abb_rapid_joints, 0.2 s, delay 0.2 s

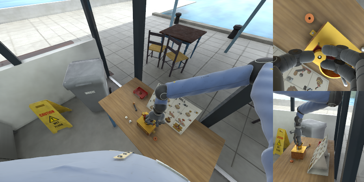R joints 84 21 -116 127 -69 -21 96, 466 -27 168, -1 1 -100, -12 99 1, 11, tips 0 -19 159, 15 15 160, -15 15 160. Torso joints 895. Camera 131 17 946, 61 19 -77, 29 -96 0
MoveAbsJ [84.4,21.1,-116.1,126.8,-69.3,-20.7,96.1], vmax, fine, tool0;
g_MoveTo 11.3;
Set_thumb [0.0,-18.6,158.7];
Set_index [15.2,15.3,159.7];
Set_middle [-15.2,15.1,159.5];
Set_torso [895.5];

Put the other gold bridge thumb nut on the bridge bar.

MoveAbsJ [84.9,20.7,-116.4,126.6,-69.3,-20.3,86.8], vmax, fine, tool0;
g_MoveTo 19.0;
Set_thumb [0.0,-22.7,158.1];
Set_index [15.2,20.0,159.3];
Set_middle [-15.2,19.7,159.1];
